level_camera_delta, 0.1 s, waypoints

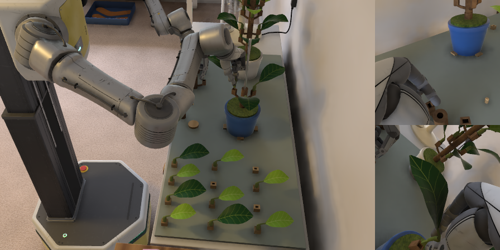R 150 785 1057, 22 97 -12, 43 2 90, 0, tips 17 39 133, 17 62 135, 7 48 68, -12 46 60. L 19 926 1282, -17 89 -43, -93 0 36, 23, tips 14 -24 134, 16 -78 136, 7 -47 80, -11 -43 71. Base. Camera 998, -1 68 73, 100 1 0

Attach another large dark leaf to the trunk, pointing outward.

R500512498504500500500t501508498i502493498m500500500r500500500 L500500500501500501499t499500500i500501500m500500500r500500499 B500499500
